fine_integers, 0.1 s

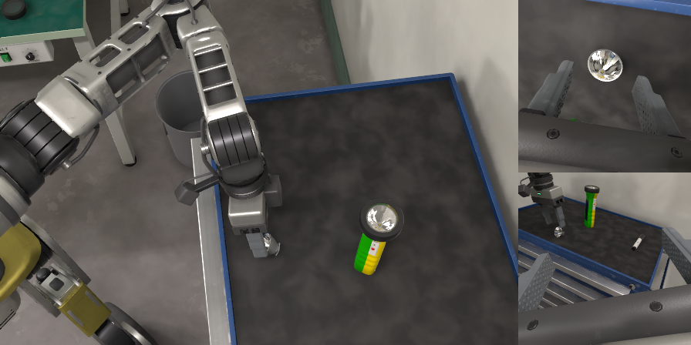R 362 -95 1194, 33 94 -9, 89 -28 36, 110. L 345 348 1019, 23 -6 -97, -59 79 -18, 61. Camera 606 36 1941, -31 37 -88, 79 61 -2
36230,-9542,119368,-13716,-14182,-16447,11000,34474,34751,101879,-9508,27782,-1894,6126

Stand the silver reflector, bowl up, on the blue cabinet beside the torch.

36229,-9544,119369,-13712,-14183,-16449,11000,34909,34651,99679,-9476,27780,-1913,6122
